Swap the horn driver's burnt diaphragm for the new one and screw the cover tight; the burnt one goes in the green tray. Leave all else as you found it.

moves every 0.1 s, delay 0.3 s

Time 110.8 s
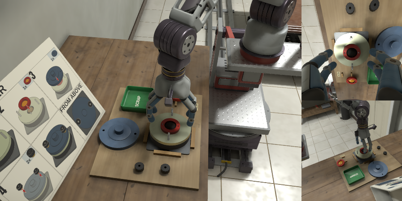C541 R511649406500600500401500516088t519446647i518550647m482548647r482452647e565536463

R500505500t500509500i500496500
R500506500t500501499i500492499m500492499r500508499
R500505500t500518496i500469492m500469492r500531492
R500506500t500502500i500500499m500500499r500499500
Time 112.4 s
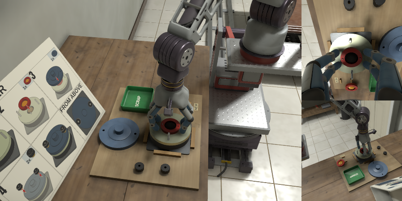C541 R511658406500600500401500516058t518463646i518537647m482537646r482464647e562539460

R501502500
Rr500499500
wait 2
Rt500503500i500497500m500497500r500503500
R501502500500501499500t500507500i500493500m500493500r500505500
Rt500510500i500490500m500490500
Rt500505500i500494500m500495500r500505500
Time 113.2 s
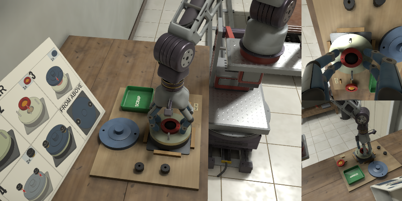C541 R511658406499600500401499516058t518463646i518537646m482537646r482464646e562539460

Rt500501500i500495500m500495500r500505500
Rt500498500i500495500m500500501r500505500
Rt500503500i500496500m500496500r500503500
Rt500509498i500488497m500487497r500512497
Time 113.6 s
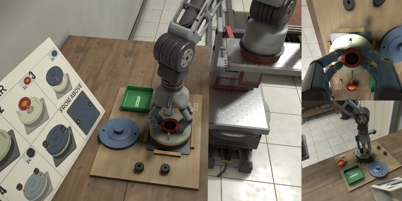C541 R511658406500600500401500517045t519470647i518531646m482531646r482469646e562539460

Rt500515496i500481494m500479494r500520494
Rt500515495i500478493m500477493r500522493
hold
hold
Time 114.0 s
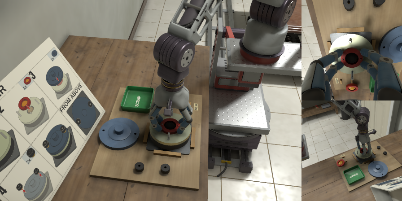C541 R511658406500600500401500517042t519471646i518529646m482530646r482470646e562539460

R501498501m500479494
R501494501t499514496
R500488500
R499484500
R497479504
R494477510
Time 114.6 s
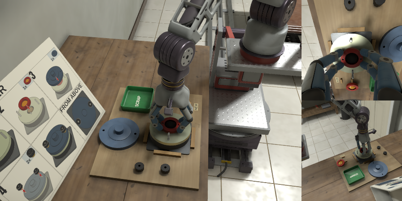C541 R511657406500600500401500517040t519472646i518528646m482529646r482471646e562539461

R485483522
R478494534
R472501542500502500500
R472502544500508500500
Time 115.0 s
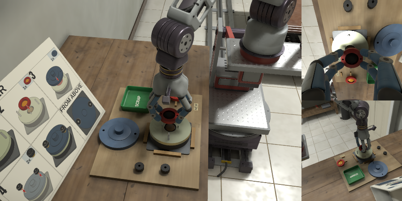C541 R509648409500600500401500517040t519472646i518528646m482529646r482471646e564536464

R473504542500523500500
R476505538501538500500
R480506530501548500500
R484506524501551501500
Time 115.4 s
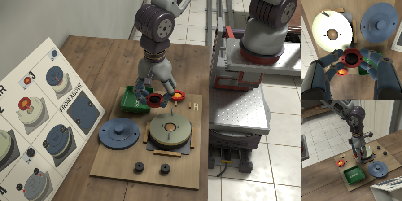C541 R499648426501600500403501525040t519472646i518528646m482529646r482471646e560534472

R487506520501551501500
R488506519501551500500
R489506517501549500500
R490505516501545500500
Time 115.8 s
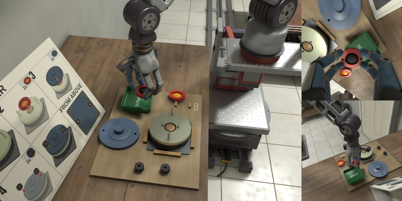C541 R491651438500600500440500580040t519472646i518528646m482529646r482471646e556534478

R493503512500534501500
R495502508500522501500
R498501503500511500500
R499501501
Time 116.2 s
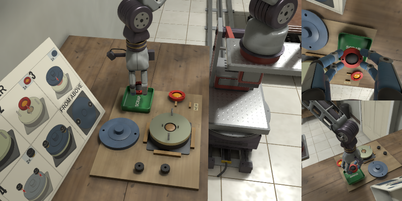C541 R487653445501600500502500600040t519472646i518528646m482529646r482471646e553535480

hold
hold
R500504499
R499510499
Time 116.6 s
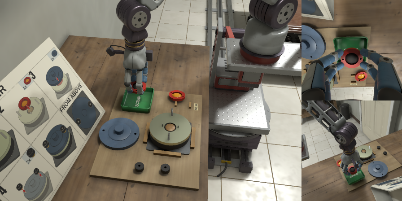C541 R486654447500600500516500599040t519472646i518528646m482529646r482471646e552535481

R499520499
R499526499
R500525499
R500518500
R500512500
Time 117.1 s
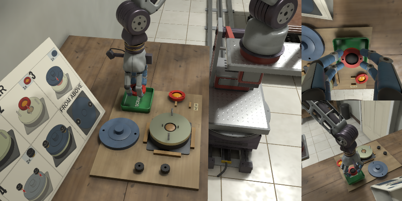C541 R485658446500600500516500599040t519472646i518528646m482529646r482471646e550537480

R500509500
hold
hold
hold
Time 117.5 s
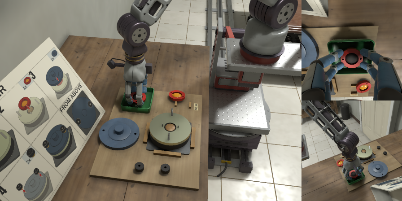C541 R485666446500600500516500599040t519472646i518528646m482529646r482471646e546540478

hold
Rt500510497i500484496m500484496r500516496
Rt500504499i500495499m500494499r500505499
Rt500499500i500501500m500501500r500499500
hold
Rt500499500m500501500
Ri500501500r500499500
Rt500497500i500502500m500502500r500497500
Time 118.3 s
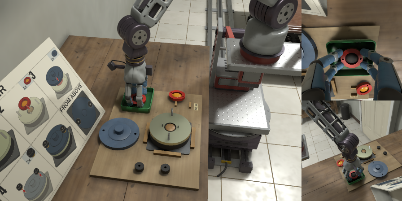C541 R485667446500600500516500599043t519471646i518530646m482531646r482470646e546541478

Ri500503500m500503500
R500494500
R500487500t500498500m500501500
R502475500500498500500
R507469501499493500500
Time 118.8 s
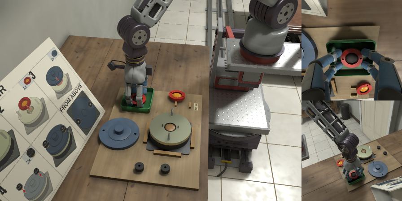C541 R485667446500600500516500599048t519468646i518532646m482533646r482467646e546541478

R524475505497477501500i500501501
R542489508496460502500
R554498510495449503500
R555501510495447503500m500501501
